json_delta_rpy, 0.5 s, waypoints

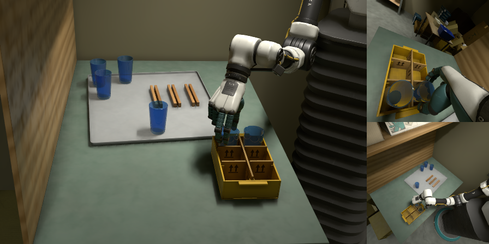R 563 -214 88, 0 0 -100, 100 6 0, 63, tips 15 7 124, 24 86 125, 7 86 125, -10 40 66, -22 39 59. Base. Camera 1608 221 756, -76 -42 -50, -50 86 4

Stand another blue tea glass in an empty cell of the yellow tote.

{"arm": {"position": {"x": -21.2, "y": -74.8, "z": 41.8}, "rotation": {"roll": 1.8, "pitch": -1.2, "yaw": -11.9}, "grip": 0.73, "thumb": {"thumb_x": 0.0, "thumb_y": -3.0, "thumb_z": 0.0}, "index": {"index_x": 0.0, "index_y": 3.0, "index_z": 0.0}, "middle": {"middle_x": 0.0, "middle_y": 4.0, "middle_z": 0.0}, "ring": {"ring_x": 0.0, "ring_y": -0.2, "ring_z": -0.2}, "little": {"little_x": 0.2, "little_y": 0.0, "little_z": 0.0}}, "base": {"forward": 0.1, "left": -0.2, "turn_left": 0.0}}
